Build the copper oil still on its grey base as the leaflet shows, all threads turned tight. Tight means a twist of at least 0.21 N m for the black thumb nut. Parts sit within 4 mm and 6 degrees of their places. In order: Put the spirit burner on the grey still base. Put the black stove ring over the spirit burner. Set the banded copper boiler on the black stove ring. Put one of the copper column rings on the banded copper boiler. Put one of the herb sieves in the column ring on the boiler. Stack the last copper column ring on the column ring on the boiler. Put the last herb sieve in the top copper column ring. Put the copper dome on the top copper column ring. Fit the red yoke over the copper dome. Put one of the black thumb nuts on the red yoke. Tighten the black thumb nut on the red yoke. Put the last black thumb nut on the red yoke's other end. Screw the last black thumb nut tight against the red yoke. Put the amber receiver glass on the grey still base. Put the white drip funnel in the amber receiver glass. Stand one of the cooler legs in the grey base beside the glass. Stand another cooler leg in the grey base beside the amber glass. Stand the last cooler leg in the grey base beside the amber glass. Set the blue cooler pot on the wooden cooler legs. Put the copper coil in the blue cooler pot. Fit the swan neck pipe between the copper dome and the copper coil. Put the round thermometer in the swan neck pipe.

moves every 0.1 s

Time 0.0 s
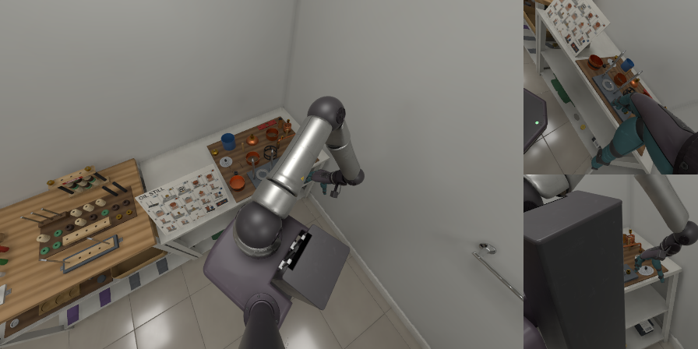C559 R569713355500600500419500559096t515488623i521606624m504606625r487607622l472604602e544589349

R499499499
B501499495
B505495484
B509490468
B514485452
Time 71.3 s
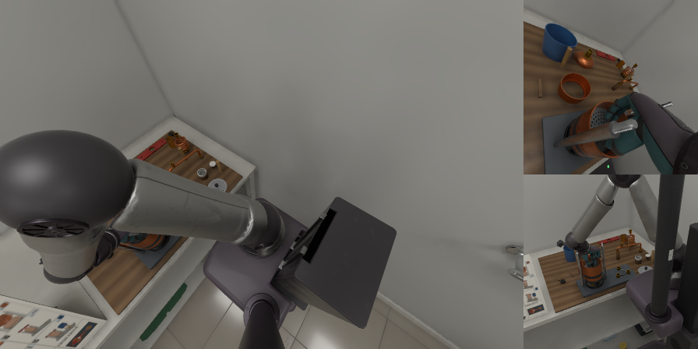C559 R395659287508600504485497599029t515525624i524568626m506568625r490542559l479540554e454540270

Rl500499504
Rr500501503
Rr500500502l501500502
Rr500500502
R501498500r500499502l501500502
R501485500
R501468500l500500501
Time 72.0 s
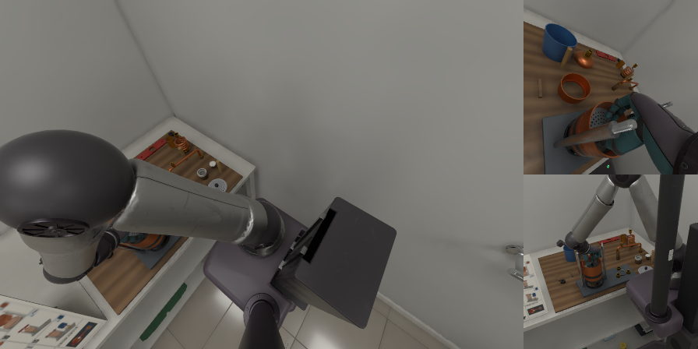C559 R395658287508600504485497599029t515525624i524569626m506569625r490541566l479539559e454540270

R501452500
R502446501
R502456500
R502473500
hold
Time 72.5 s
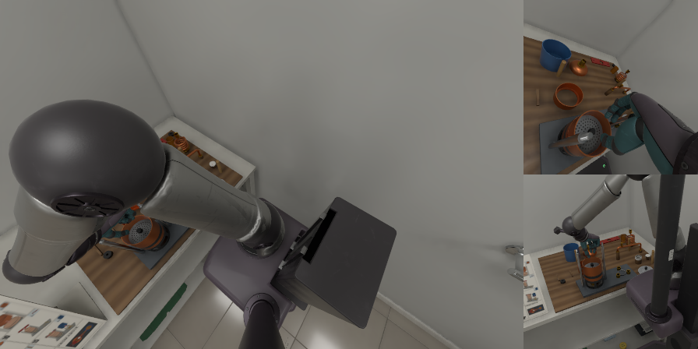C559 R395641287507600504485497599029t515525624i524569626m506569625r490540566l479539559e465534273

hold
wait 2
Rt500499500i500501499
Rt500488502i500515500m500507501r500500503
Rt498468500i500534496m500523500r499505523l501498509
Rt499454491i498549487m499547491r496536546l498514537
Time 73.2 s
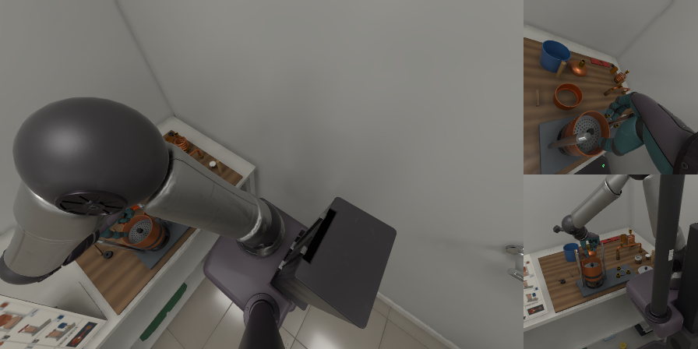C559 R395641287508600504485497599056t514511626i524586625m506578626r490540574l479538562e465534273

Rt500455483i497542483m498550484r496575538l493554543
Rt499471484i497524488m498533486r498577514l491581515
Rt501485488i499511492r502548494l492569485
Rm499506495l495535481
Rr501510494l496520484
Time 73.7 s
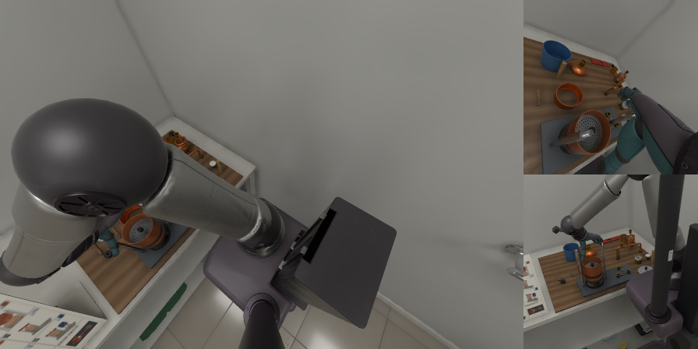C559 R395641287508600505485496599096t515464607i521629607m504628610r488624608l470620589e465534273

Rl500506493
R501499505500502500500t500506506i500491508m500490509r500493507l503494506
R500497519499508500500t500512510i500488510m500488510l502491509
R498501538499515501500t500511509i500489509m500489509r500489509l502492509
R496513557499520502500t500508506i500496504l500498502
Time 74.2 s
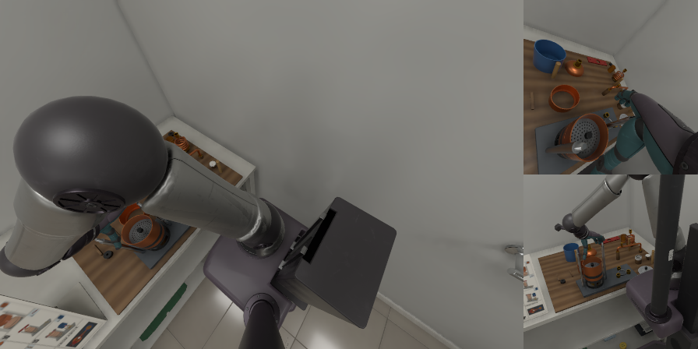C559 R394640291508600503491497600096t515474615i521619616m504619618r488619614l472616593e464534274

R489527565499524502500t500501502i500501500m500500499l500498502
R477540562499525502500t500499498i500497500m500498500l500498502
R462546548499526502500t500498498i500498501m500499501
R447547527500526502500t500501500
R438547509500526502500t500503502i500501500m500501500
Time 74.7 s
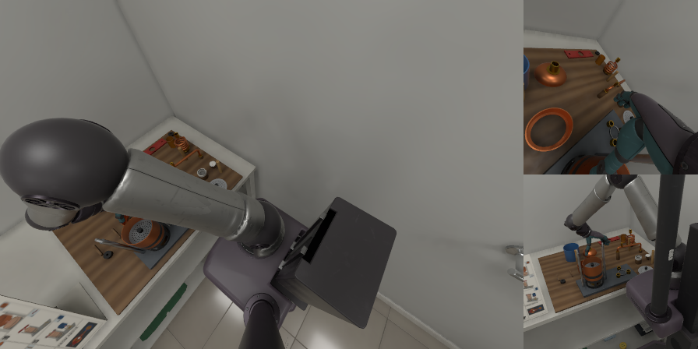C559 R384654312506600500524499597096t515475616i521617618m504617619r488617616l472614595e445546277

R437550496500526502500t500508504i500496502m500498501
R447552491500523502500t500501500i500499500m500499500
R465551492500518502500e457560504
R482543495500511502500t500497499m500501500
R494528498500506502500i500501500
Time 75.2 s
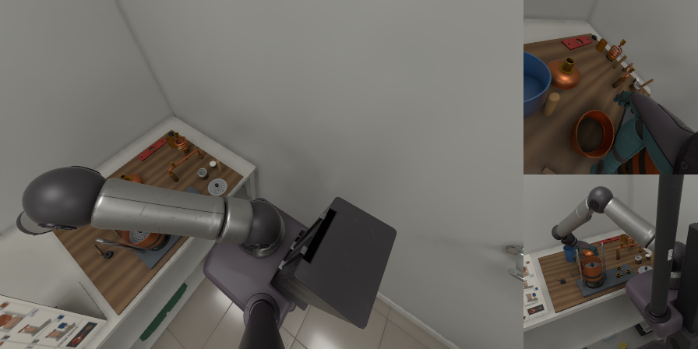C559 R365673310504600498551499586096t515478617i521615618m504616619r488617616l472614596e423570278

R499514500
hold
hold
hold
R501512500499500500500t500503501i500496502m500496502r500496502l500497503
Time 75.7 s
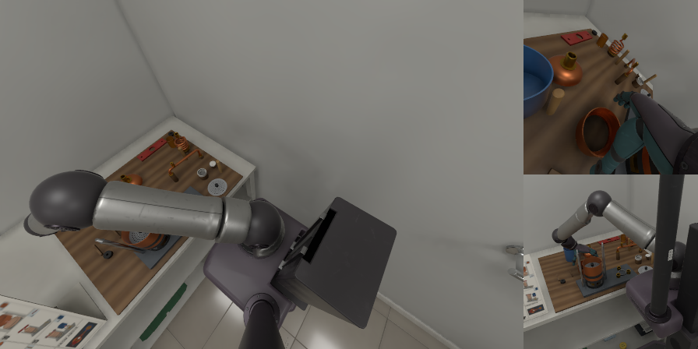C559 R365677310503600498553500585096t515478618i521616618m504616620r488617616l472613596e422573279

R500523499t500512506i500488507m500487506r500488506l500489508
R500525499r500488505
R501517499t500511504i500487504m500489503r500489503l500488507
R501506500t500512502i500487502m500489501r500493501l500492504
Ri500501500m500495500r500494500l500496502
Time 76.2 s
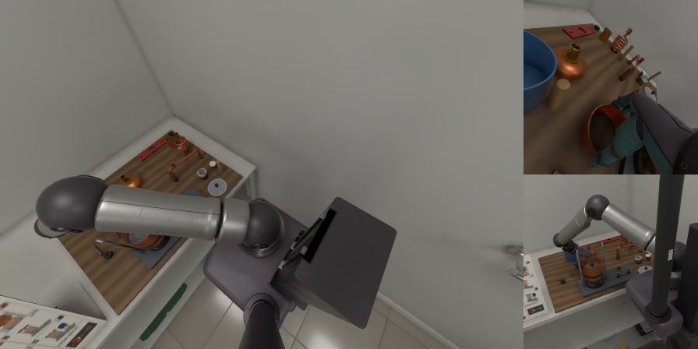C559 R364684310503600498553500585095t515490623i521601626m504600625r488601622l472597606e419577279

R501500499t500502500i500499500m500499500
R501499500t500516503i499492502m500495500
Rt501530503i499480504m500490501
Rt501538503i499480504m500490501
Rt502540503m501487500r499499500
Rt502544502i499478501r499494500l500496502
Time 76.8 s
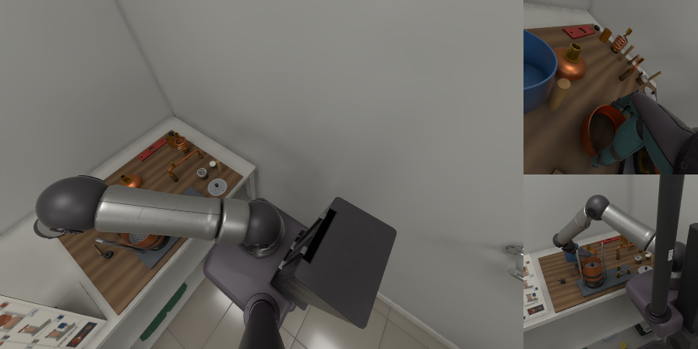C559 R364684309503600498553500585094t514491623i521600626m504599626r488598621l472598606e419577278

Rt502543502m501486499
Rr501494501
R501498500
R501488500
R502475500
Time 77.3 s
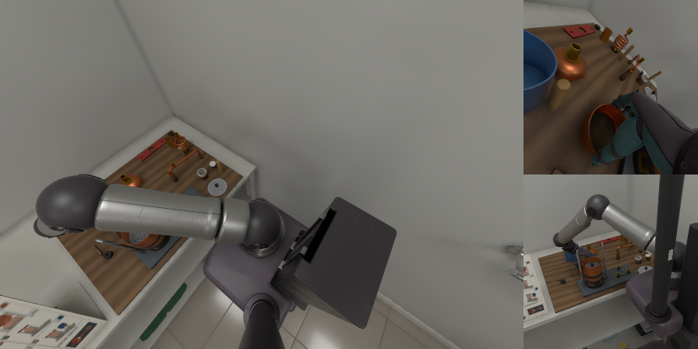C559 R364683309503600497553501585093t515492624i521599625m504600625r487596622l472594608e420577279

R501455500
R502438501
R502426500t499541502m500484500r500495500
R502421500500499500500
R504421498500493500500e528461501
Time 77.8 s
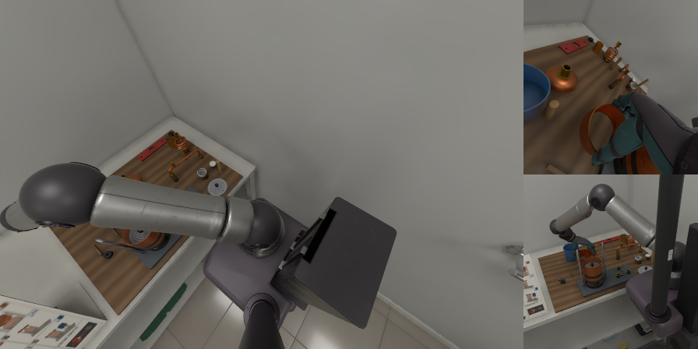C559 R364662309503600498553500585093t516492624i521599625m503600625r487595622l472594608e427565278

R507424496500485500500
R517433488500475500500
R527443480500468500500t498541502r501495500
R537453471501462500500
R543459468501460500500
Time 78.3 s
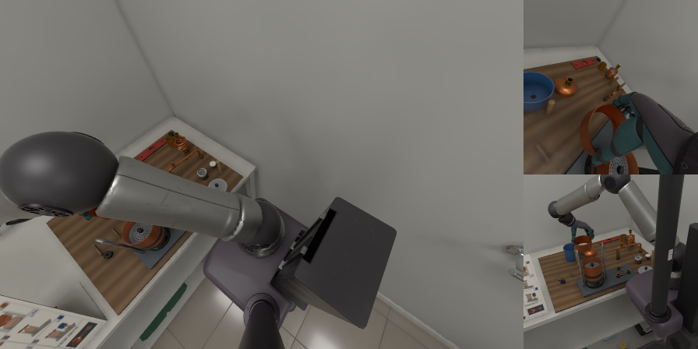C559 R371637304504600499524500597093t516492624i521599625m503600625r487595621l472594608e445546276

R546463466501459500500
R547465465500460500500
R548470464500460500500t498541502m501484500
R547479465500461500500
R537506473501466500500
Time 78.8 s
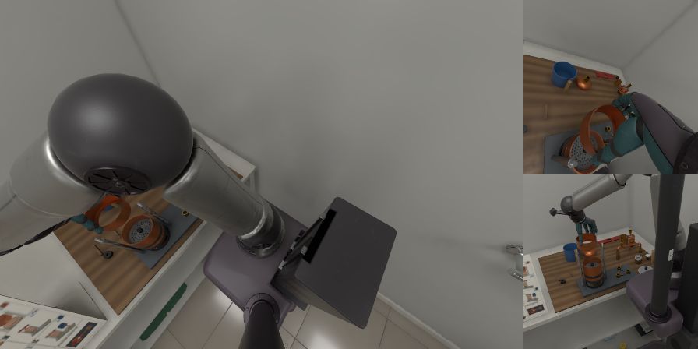C559 R388625291503600501470500595093t515491624i521599625m504600625r487596621l472594608e474531277

R524533483501474500500
R512551492500484499500
R504552496
R502537499
hold
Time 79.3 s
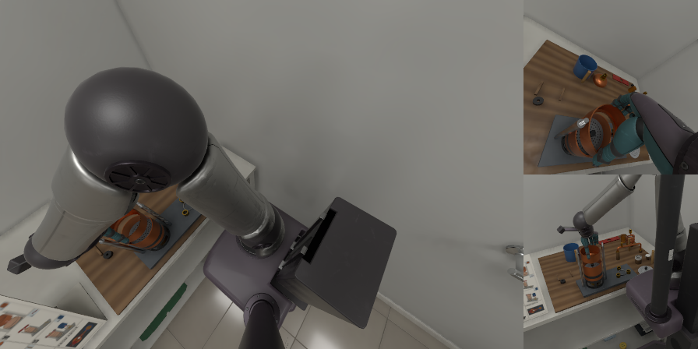C559 R393640286504600503448500585093t514491624i521599625m504600625r487596621l472594608e475531276

hold
hold
R502499501
hold
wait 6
R501499500500500499500
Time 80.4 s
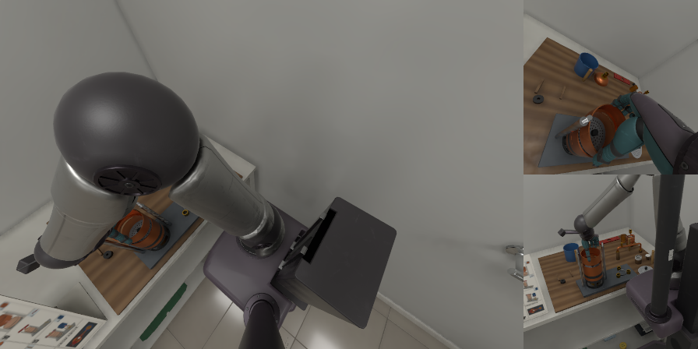C559 R393642287503600502448500586093t514491624i521599625m504600625r487596621l472594608e473531276

R501500501500500498500
R501501501500500497500
R501502501499500496500
R501503501
R501504500
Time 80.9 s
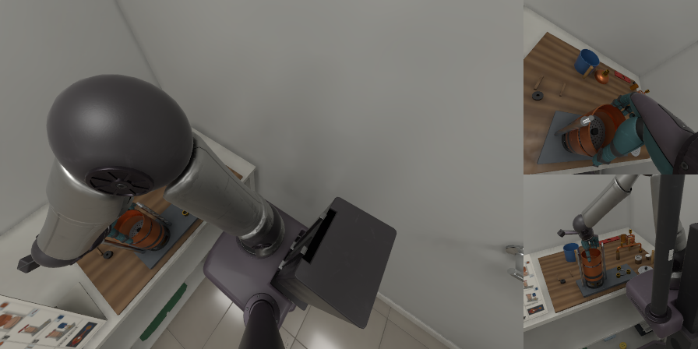C559 R394643287508600502448502586093t514491624i521599625m504600625r487596621l472594608e472532276

R501505500
R502506500
R502506501t498540502i499479502r502494501
R502506501
R501506501
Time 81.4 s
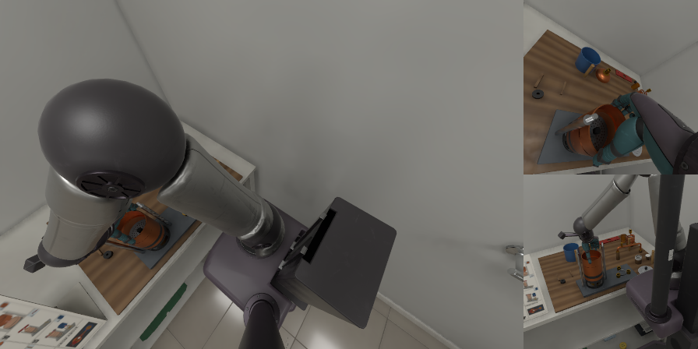C559 R394646287508600502448503586093t514491624i521599625m504600625r488596622l472594608e470532276

R501505500
R501498500t499540502r501495500
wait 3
Rt501540503r501494501
hold
R502499501t501534503i498482502m501486501r501495501
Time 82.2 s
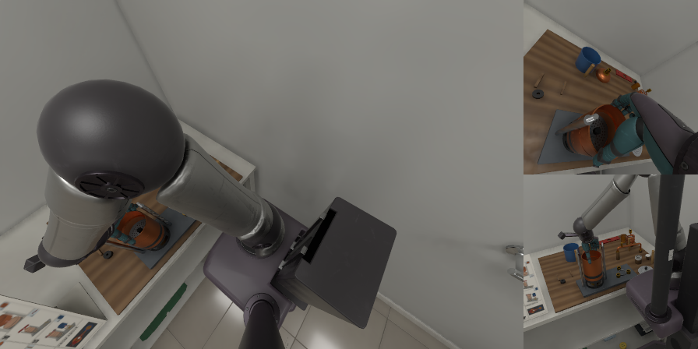C559 R393646287508600501448503586093t514491624i521599625m504600625r488596622l472594608e469532276

Rt500514503i499493501m500494500r500498500
Rt499500500i500501500m500501500r500501500l500501500
Rt499498499i500503500m500503500r500503500l500503499
R501499500t499497499i500502500m500505500r500505500l500504498
Rt500490495i500512496m500512497r500515497l500512494
Rt501490495i500510496m500509497
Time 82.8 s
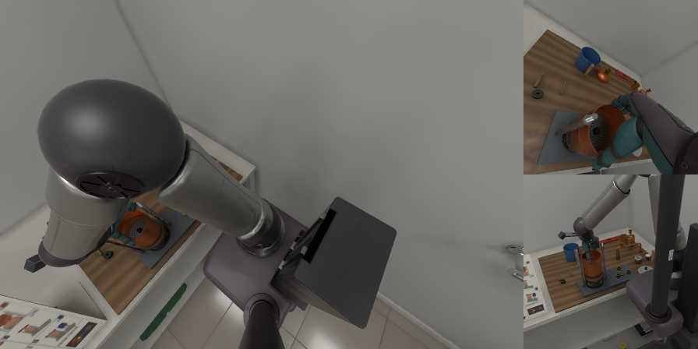C559 R393646287508600502448503586096t514485622i521605624m504607624r487604621l472599605e469532276

Rt501497498l501506496
Rt501501500l500504497
Rt502502501i500500499l499506496
Rl499506496
Rt500501500l499503498
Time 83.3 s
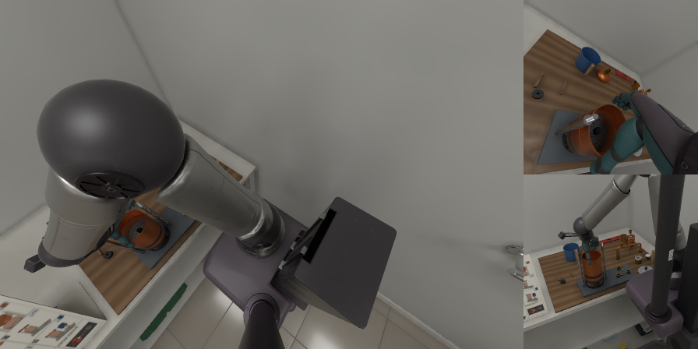C559 R393646287508600502448503586096t516482620i522611621m504612622r487612619l472609599e469532276

Rl500501499
Rt499500500
R502498500
R502488500
R502476500
R501474500
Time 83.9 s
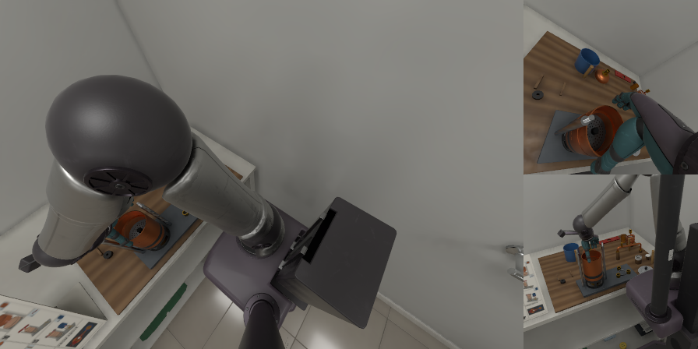C559 R394642287508600502448503586096t515482620i522611621m504612622r487612619l472610598e471532276

R501481501
hold
hold
hold
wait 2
Rt500501501i500499502m500499501r500495501l500499501
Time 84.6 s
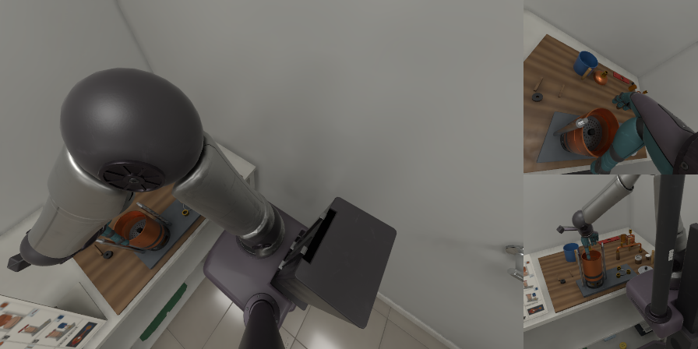C559 R394639287508600502448503586096t515482620i522611621m504612622r487612619l472610598e474531277

Rt500503502i501497503m501498502r500469501l500486507
Rt500505503i502495503m502496503r501437480l504451505
Ri502495502m502495502r502439454l507433479
Rt500503501r503466451l505450456
Rr502492473l503481462
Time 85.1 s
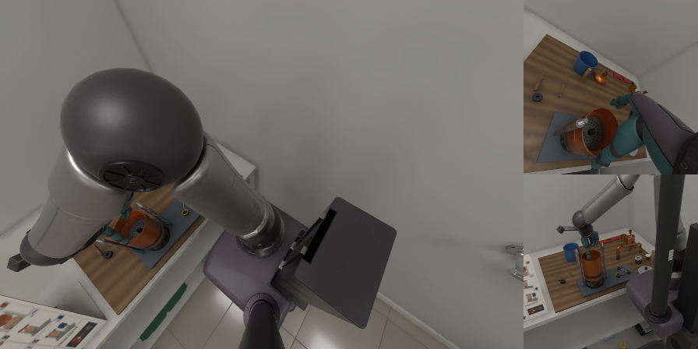C559 R394639287508600502448503586096t515487623i524604625m506607625r489540578l478540580e474531277

Rl500499480
Rr500500498
Rr500500496l501500497
hold
hold
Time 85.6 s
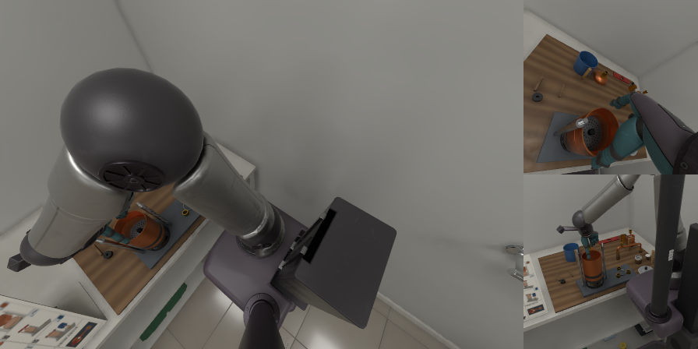C559 R394639287508600502448503586096t515488623i524603625m506606625r490540567l479539560e474531277

hold
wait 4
R505478504500506500500t500517501i500489500m500488500
R511458511500512500500
R525448527501519500500t500515501i500490500m500488500
R540454543501522500500t500514500i500490500m500488500
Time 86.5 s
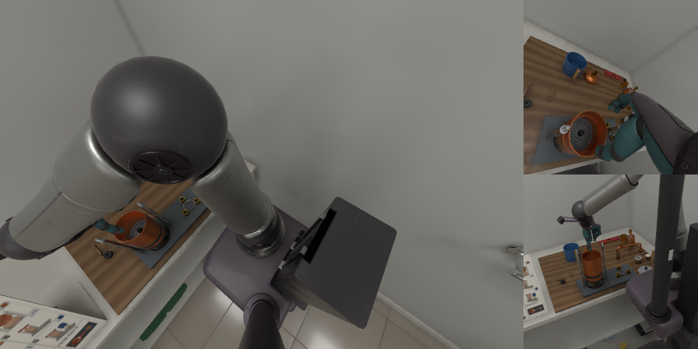C559 R397628291508600501460502591071t515506624i524591626m506593625r490540567l479539560e480529278

R552473557501525500500t500514500i500488500m500488500
R558491564501525499500t500513500i500490500m500488500
R559512565500526499500t500510500i500489500m500488500
R557529563501525499500t500507500i500489500m500488500
R553544559501525499500t500501500i500494500m500495500
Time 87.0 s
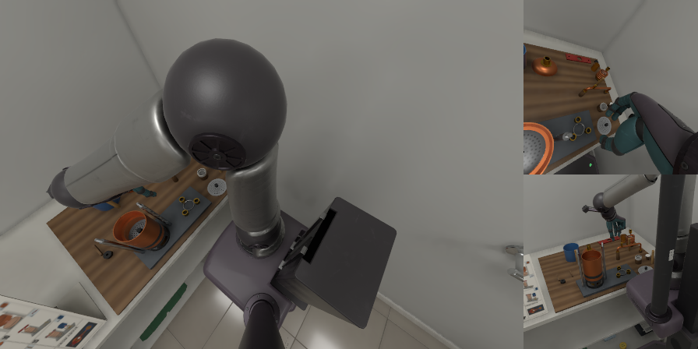C559 R418628315508600499492502600035t515523624i524572626m506573625r490540567l479539560e493527280

R550554555501525499500t500502500i500496500m500496500
R546562551501526499500t500507499i500495499m500496499r500500499l500501499
R543568547501526499500t500501500i500498500m500498500
R541571545501526499500
R540573543501525499500l500500501
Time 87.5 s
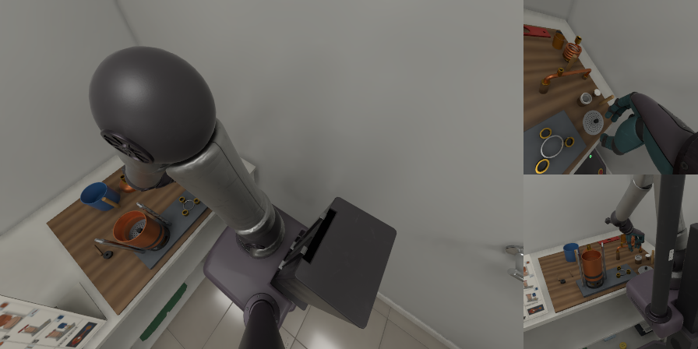C559 R435653334509600497526501596030t515524624i524569626m506570625r490540566l479540559e476530283

R539573542501525500500t500499500
R536571539501524500500
R528565529500519500500
R518555519500514500500
R510537509
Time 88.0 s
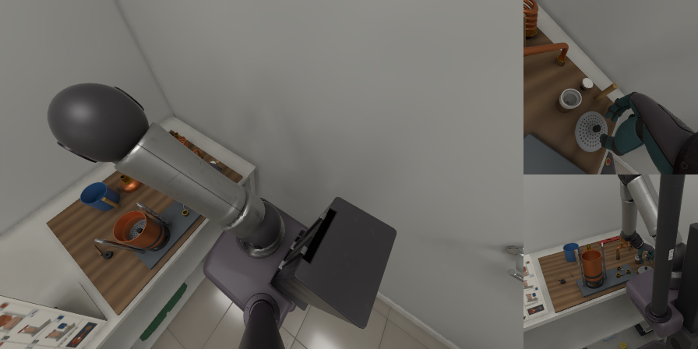C559 R446679346508599494551501586031t515524624i524569626m506570625r490540566l479539560e448544293

R505520503
hold
hold
hold
hold
R500512499t500505500i500494500m500495500
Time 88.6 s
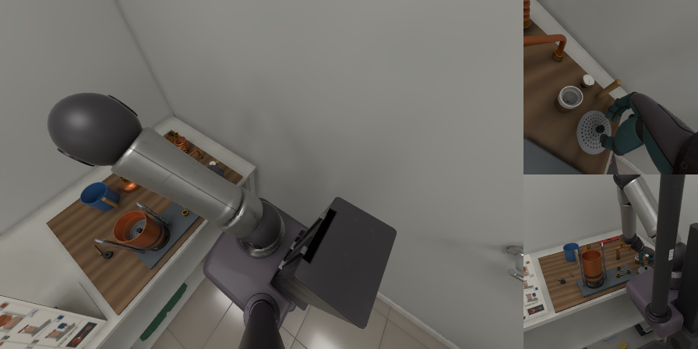C559 R447682347508600494553500585031t515524624i524569626m506570625r490540566l479539560e443549295

R500523499501500499500
R500524499i500494500m500495500
R500516499t500504500i500494500m500495500
Rt500504500i500494500m500495500
R502501499t500504500i500493499m500495500
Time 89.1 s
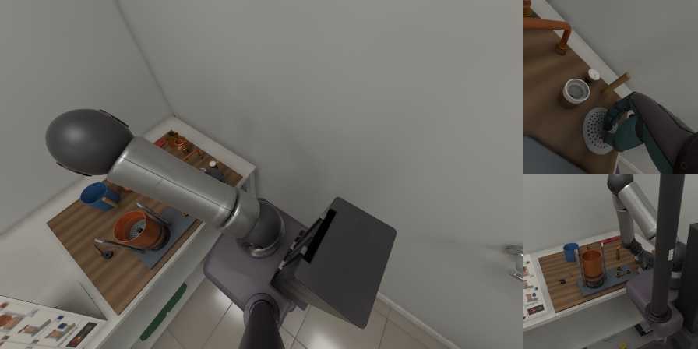C559 R447689346509599495553499585014t515531624i524559626m506561625r490540566l479539560e436555294

R501499500t500504500i500493499m500495500
Rt500499500i500499500m500495500
Rt500499500m500495500
Rt500502499i499498499m500500499
Rt501510498i499495499m500498499l500500499
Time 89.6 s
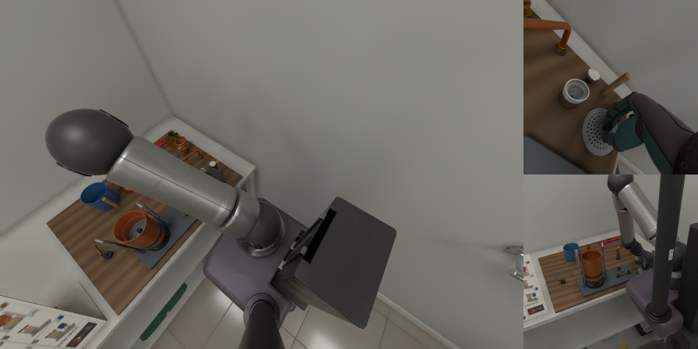C559 R447689346509599495553499585011t515531624i524556626m506557625r490540566l479539560e436555294

Rt501515496i499493498m500497498r500500497l500500497
Rt501513497m500495498l501500497
Ri499493498r500500497
R501498500r500500497l501501498
R501488500m500494497l500500498
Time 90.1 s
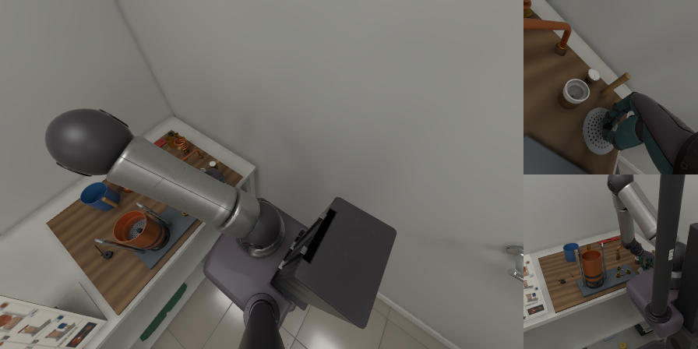C559 R447689346509599495553499585008t515533624i524555626m506557625r491540561l479540556e436555294

R501475499500499500500r500500497l500500498
R498456496500494500500r500500497l500500498
R494440491500488500500e560452485
R485430481500482500500t502513496i498493497r499501498l500501498
R476426471500477500500t502515495i498492497m499493497l500501498
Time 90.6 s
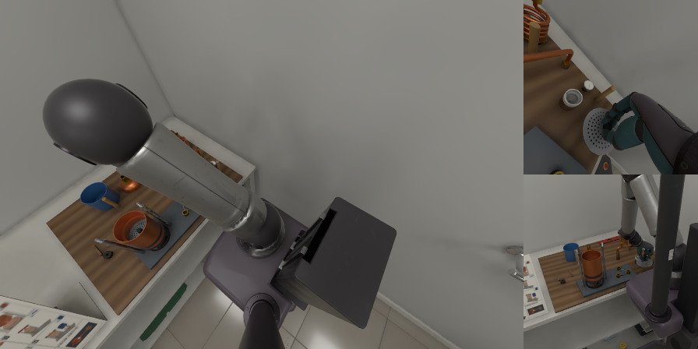C559 R444670343509599497542499591007t515533624i524555626m507557625r490540558l479541553e452541290

R469426463500475500500t502516494m499492496
R465427458500473500500r500501499l500501498
R463428456500473500500t502515495i497491496
R462429455500473500500r500501499
R461431453500473500500
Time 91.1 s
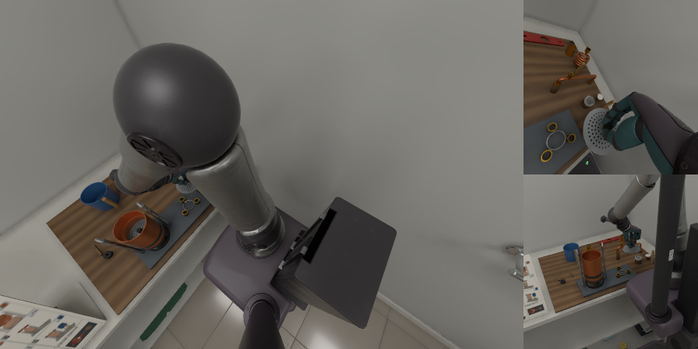C559 R429642327510599501507499600007t515534624i524555625m506556625r490542556l478542551e483529281

R460433451500473500500
R458436449499473500500m500493497r500502499
R456438448499473500500
R454442446499473500500
R452445444500473500500
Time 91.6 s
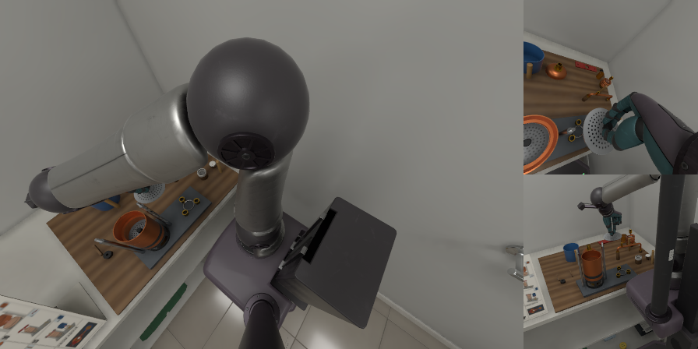C559 R412617307510599504471499596007t515534624i524555625m506557625r490543556l478542550e497527280

R451449441500473500500
R451458442500473500500
R460491452500477500500
R472528466500482501500
R485561482500488501500
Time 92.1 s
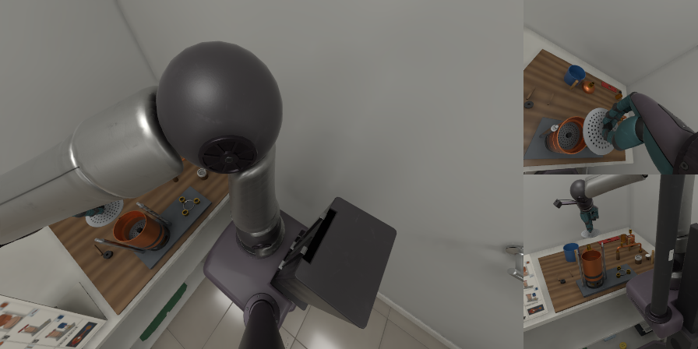C559 R395611289508599507443498582007t515534624i524555625m506557625r490543556l478542550e492528279

R494576492
R499574498
R502563500
R502541500499500500500
hold
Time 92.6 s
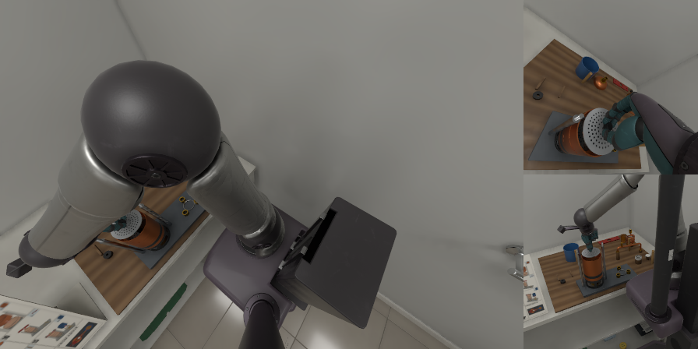C559 R394636287508599507440499580007t515534624i524555625m506557625r490543556l478542550e479530277

hold
hold
R502500501
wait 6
Rt503515495
R501501500500500502500
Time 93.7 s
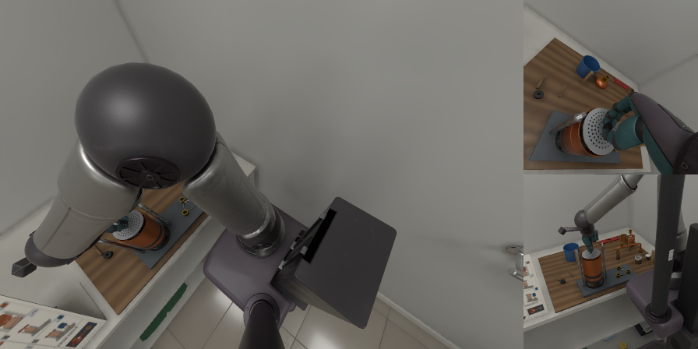C559 R395637287508599507440499580007t515534624i524555625m506557625r490543556l478542550e477530277

R502503500500500503500
R502505500500500503500
R502506500
R501507500
R501507500
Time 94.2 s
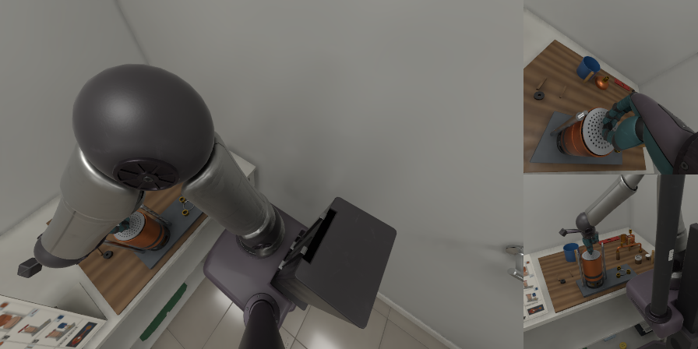C559 R395639287505600507440497580007t515534624i524555625m506557625r490543556l478542550e477530277

R501507500
R501507500
R501507501
R501507501
R501507501
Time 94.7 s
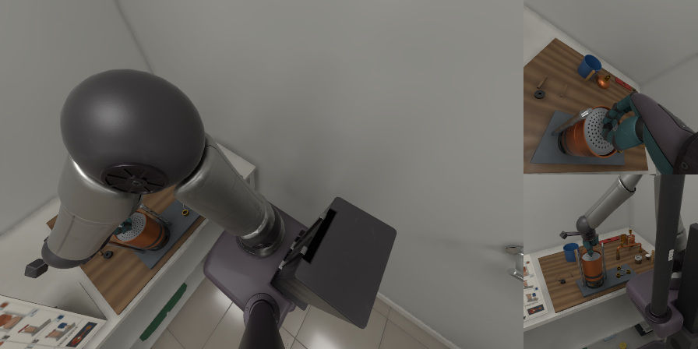C559 R394642287505600507440497580007t515534624i524555625m506557625r490543556l478542550e474531276

R502507500
R502507500
R501507500
R501507500
R501507500
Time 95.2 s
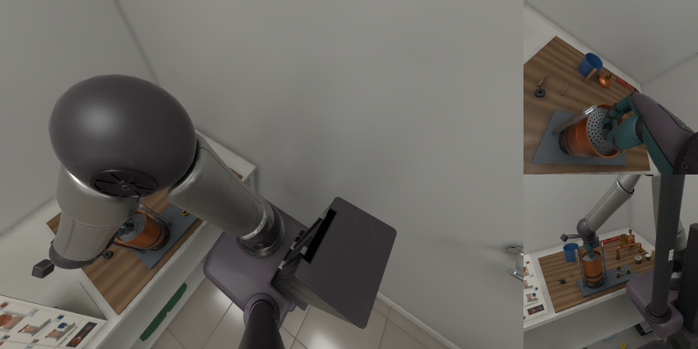C559 R395645287505600507440497580007t515534624i524555625m506557625r490543556l478542550e472531275

R501507501
R501507501
R501507501
R502507500
R502507500
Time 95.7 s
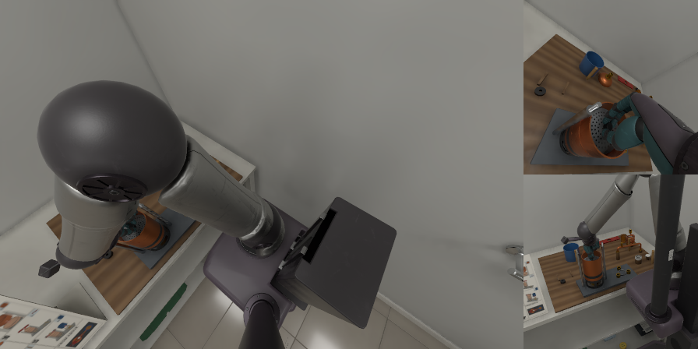C559 R395648287505600507440497580007t515534624i524555625m506557625r490543556l478542550e470532275

hold
R501499500
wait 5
Rt503514496i498492497
Rt501506499i499496499m500497499
Rt500499500i500501500m500501500
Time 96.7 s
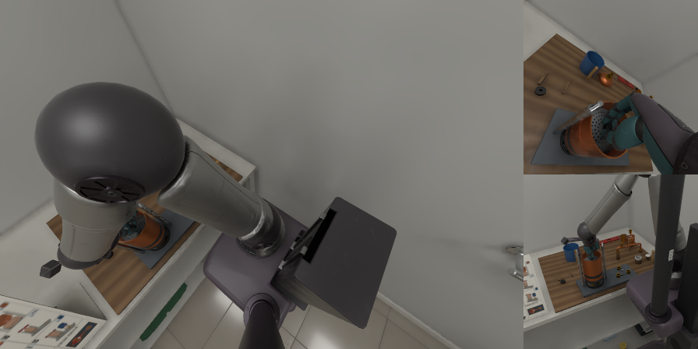C559 R394649287505600507440497580008t515533625i524555626m506557625r490543556l478542550e469532275

Rt500498500i500503500m500503500
Rt500496500i500504500m500504500
Rt500491500i500512500m500511500r500499502l500499501
Rt500493500i500511500r500498506l501498505
Rt500497500m500506500r500499504l500498504
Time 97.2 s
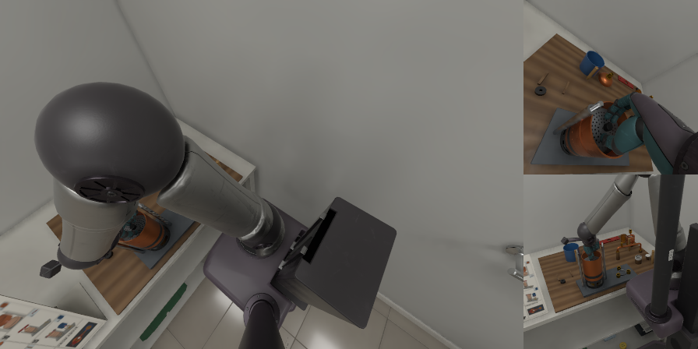C559 R394649287505600507440497580028t515525625i524568626m506568625r490542559l479540554e469532275

Ri500502500r500497504l500500504
Rr500498504l500499504
Rl501499504
hold
R501498500r500500502
